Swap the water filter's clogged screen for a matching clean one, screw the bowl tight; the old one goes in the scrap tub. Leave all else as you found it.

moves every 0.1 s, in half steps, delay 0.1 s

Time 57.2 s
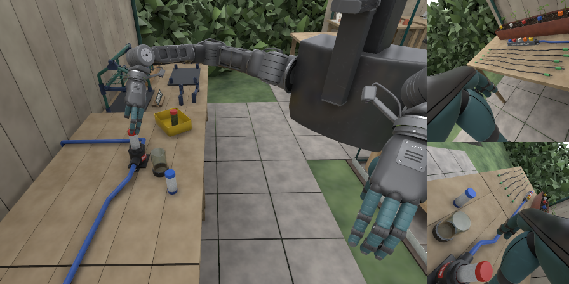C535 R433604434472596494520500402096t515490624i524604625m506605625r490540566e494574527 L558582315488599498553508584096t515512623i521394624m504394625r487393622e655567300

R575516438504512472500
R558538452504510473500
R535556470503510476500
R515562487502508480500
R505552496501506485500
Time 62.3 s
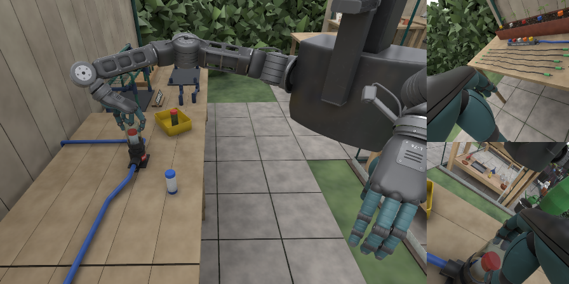C535 R425612437501600500600499494044t515518624i524578625m506577625r490543556e473560482 L558582315488599498553508584096t515512623i521394624m504394625r487393622e655567300

hold
hold
hold
R497500499
R496504499
R497508499
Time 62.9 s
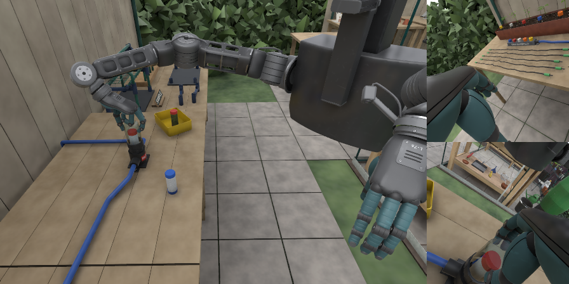C535 R424613437500600500600500494044t515518624i524578625m506577625r490543556e473560482 L558582315488599498553508584096t515512623i521394624m504394625r487393622e655567300

R499510498
R500508500
R500508500
R500508500
R500508500
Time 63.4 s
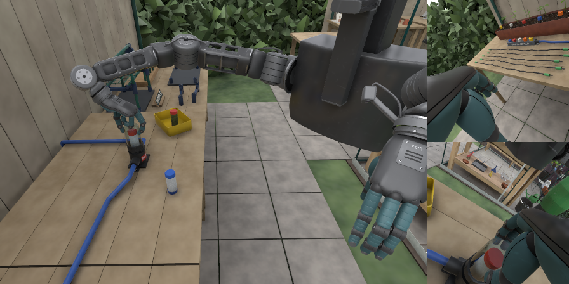C535 R424615437500600500600500494044t515518624i524578625m506577625r490543556e473561482 L558582315488599498553508584096t515512623i521394624m504394625r487393622e655567300

hold
hold
R499504498500510500500t504540486
R497504497500522500500
R496504495500544500500
R496504495500564500500e510500545
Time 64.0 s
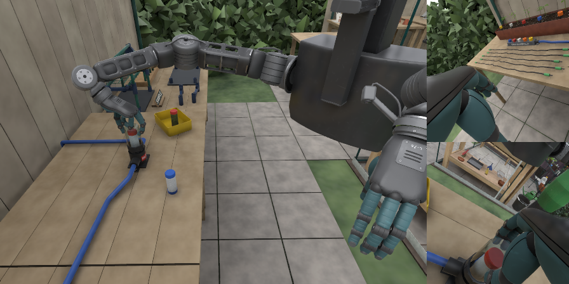C535 R424615437500600500599500487044t515518624i524578625m506577625r490543556e473561483 L558582315488599498553508584096t515512623i521394624m504394625r487393622e655567300

R495506497500588500500t503541485i497476494m500479493
R495506497501606502500
R496506499499616503500
R496506499499618503500t502543484m499478493
R495506497498614501500
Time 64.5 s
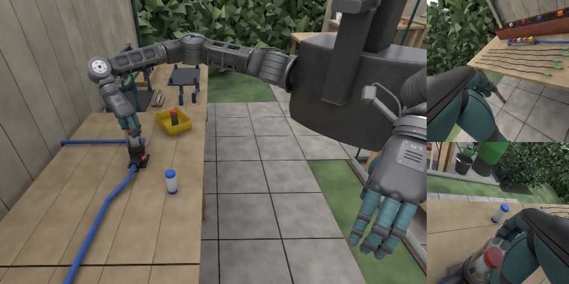C535 R424615437500600501552501415044t516518624i524578625m507577625r490543556e482565509 L558582315488599498553508584096t515512623i521394624m504394625r487393622e655567300

R497506497499610503500
R497506497499604503500t501543484m500480494
R497504497499598503500
R495504497499594503500t500541485i498479495m500482494
R496504499499594503500
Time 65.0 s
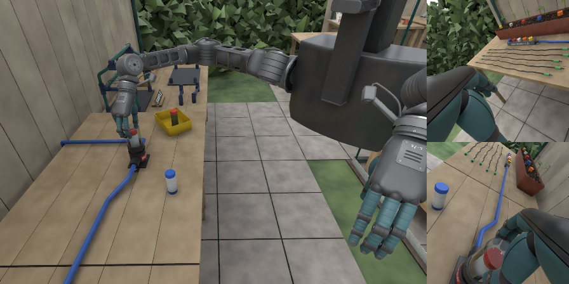C535 R424615437501600501471501404044t516517624i524576625m507576625r490543556e492573524 L558582315488599498553508584096t515512623i521394624m504394625r487393622e655567300

R496504499499592503500t502540486i498481496m499483495
R496504499499592503500t503540487
R496504499499596503500i497482496
R496504501501600502500
R496502501501608502500t505541487
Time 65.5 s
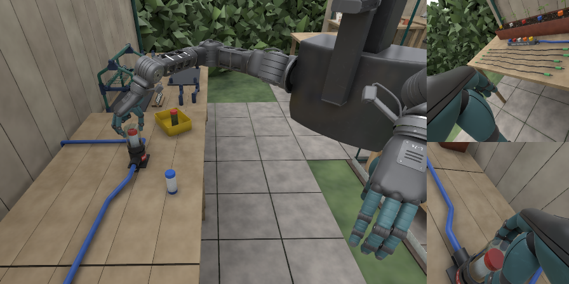C535 R424616437500600500407500464044t513516624i524575625m507575625r490543556e492573524 L558582315488599498553508584096t515512623i521394624m504394625r487393622e655567300

R496502501501616502500e450462434
R499502503501618502500
R499502503501618502500e446454408
R499502503503618501500e452452402
R499502503503618501500t507540487
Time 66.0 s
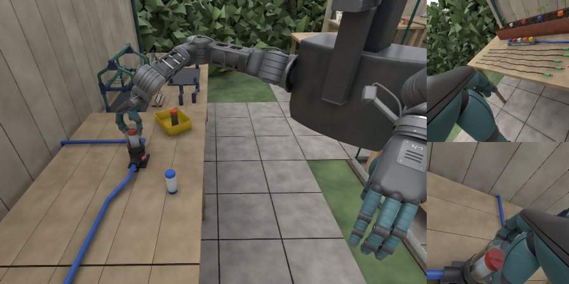C535 R424616437501600499414501552044t512516624i524576625m506576625r490543556e482566510 L558582315488599497553509584096t515512623i521394624m504394625r487393622e655567300

R501502502503618501500
R501502502503610501500e475482414
R500502500503592501500e486472429
R502502499503570501500t508541486e493470446
R504502499502546499500
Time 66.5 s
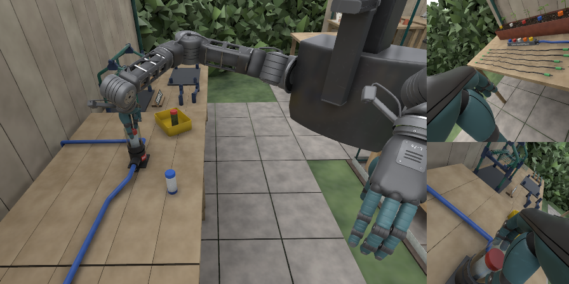C535 R425616437500600500500500600044t513516624i523576625m506576625r490543556e474557485 L558582315488599498553508584096t515512623i521394624m504394625r487393622e655567300

R503502497502526499500e500488479
Rt506542485i498480495m500481494
hold
R500502500500500500500t505543485i498478495
hold
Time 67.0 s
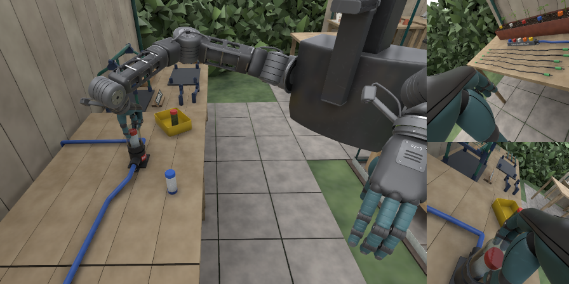C535 R425616437500600500517500599044t516517624i524577625m507576625r490543556e474555483 L558582315488599498553508584096t515512623i521394624m504394625r487393622e655567300

Rt502527494i498487498m499488497
R498502501t500505500i499498500m500498500
R496502501500496500500t500498500i500502500m500502500
R496502501500492500500t501497500i500504500m501504500
R496502501500482500500t501491500i500508500m501507500r500499502
R498502501500460500500t500489500i500510500m500511500r500499505
R500500500500434500500t500493500i500504500m500507500r500499505
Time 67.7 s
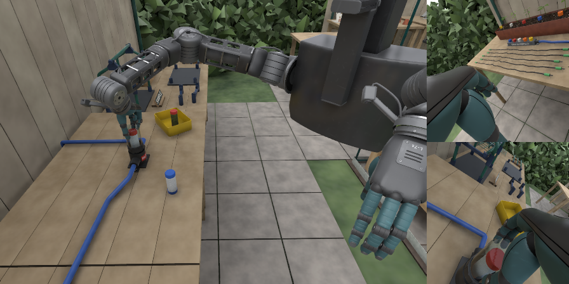C535 R424616437500600500507500600058t516510624i524584626m507582626r490542557e474555484 L558582315488599498553508584096t515512623i521394624m504394625r487393622e655567300

R500500500500408500500t499499500m500502500r500499506e516500562
R500500500500392500500m500498500r500499505
R502502499499386498500t500502500r500499504
R502502499499384498500r500499503
R501500497500384500500t500501500e542564600
